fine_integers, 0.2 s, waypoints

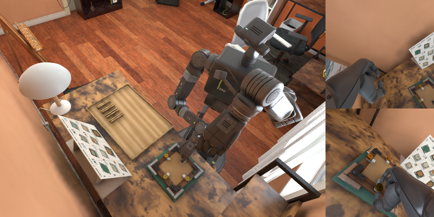R 392 -23 54, 1 0 -100, 98 -20 1, 17, tips 17 24 107, 18 69 108, 6 43 66, -9 40 58, -22 41 53. L 581 36 620, 0 0 -100, -97 25 0, 6, tips 17 -32 106, 18 -62 108, 6 -43 74, -10 -41 66, -22 -39 59. Base. Camera 893 35 1145, -53 -27 -81, -56 82 8
39202,-2334,5438,24352,19812,108,1729,1687,2405,10692,1812,6932,10818,643,4337,6594,-920,3990,5845,-2208,4098,5314,58084,3565,62047,-19242,24812,29,574,1719,-3202,10606,1772,-6213,10841,649,-4338,7433,-968,-4055,6632,-2165,-3865,5928,0,0,0

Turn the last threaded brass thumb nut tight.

39271,-2343,5444,23828,20447,102,1755,1675,2478,10742,1817,6969,10829,643,4337,7205,-1031,4013,6272,-2157,4000,5713,58095,3551,62044,-19237,24803,40,559,1676,-3204,10658,1738,-6178,10831,646,-4342,7447,-970,-4061,6620,-2147,-3858,5927,1,4,2
